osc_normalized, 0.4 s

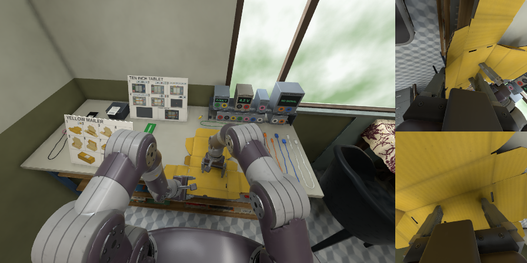R 465 -29 18, -10 1 -99, -18 -98 1, 94. L 353 73 57, 45 -43 -78, 86 -2 50, 69. Base. Camera 18 10 787, 69 7 -72, 10 -100 0

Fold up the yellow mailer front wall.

[0.000, 0.000, 0.000, 0.000, 0.000, 0.000, -1.00, 0.209, -0.004, 0.100, 0.000, 0.000, 0.000, -0.45, 0.000, 0.000, 0.000]
